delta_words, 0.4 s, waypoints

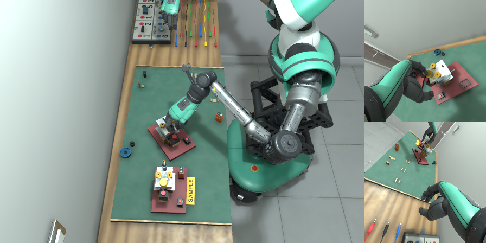R -40 963 1197, 0 100 0, -25 0 -97, 19, tips 15 30 124, 24 64 125, 6 64 125, -10 40 66, -22 39 59. L -18 996 680, 0 100 1, 84 -1 54, 48, tips 15 -15 125, 24 -78 125, 6 -78 125, -10 -40 66, -21 -39 59. Base. Camera 1157, 0 82 57, 100 0 0

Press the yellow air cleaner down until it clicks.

R left 1 open 1t500500499i501500500m500500500r500501499l500500500 L down 12 near 2 cw 1 tipright 2t500500500i500500500m500500500r500500500l500500500 B500500500
